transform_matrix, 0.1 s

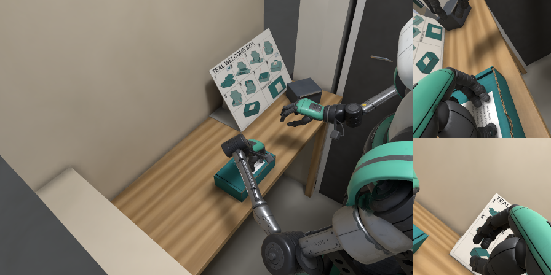R 391 -197 153, 66 5 -75, 75 8 66, 16, tips 15 31 124, 23 62 126, 7 62 125, -10 40 66, -21 39 60. L 429 -21 72, 0 -1 -100, -2 100 -1, 32, tips 15 -23 124, 24 -71 125, 6 -70 125, -10 -40 66, -21 -40 60. Base. Camera 108 590 910, 47 -54 -70, -82 -55 -13
right matrix: -0.090 0.748 0.657 0.391 0.996 0.076 0.050 -0.197 -0.013 0.659 -0.752 0.153; gripper: 0.016; thumb: 0.015 0.031 0.124; index: 0.023 0.062 0.126; middle: 0.007 0.062 0.125; ring: -0.010 0.040 0.066; little: -0.021 0.039 0.060
left matrix: -1.000 -0.022 0.001 0.429 -0.022 1.000 -0.008 -0.021 -0.001 -0.008 -1.000 0.072; gripper: 0.032; thumb: 0.015 -0.023 0.124; index: 0.024 -0.071 0.125; middle: 0.006 -0.070 0.125; ring: -0.010 -0.040 0.066; little: -0.021 -0.040 0.060
base: 0.000 0.000 0.000

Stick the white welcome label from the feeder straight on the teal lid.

right matrix: -0.090 0.749 0.656 0.392 0.996 0.076 0.050 -0.197 -0.012 0.658 -0.753 0.153; gripper: 0.017; thumb: 0.015 0.031 0.125; middle: 0.007 0.063 0.125
left matrix: -1.000 -0.026 -0.002 0.432 -0.026 1.000 -0.003 -0.015 0.002 -0.003 -1.000 0.096; gripper: 0.033; thumb: 0.014 -0.024 0.124; index: 0.024 -0.070 0.125; middle: 0.006 -0.072 0.126
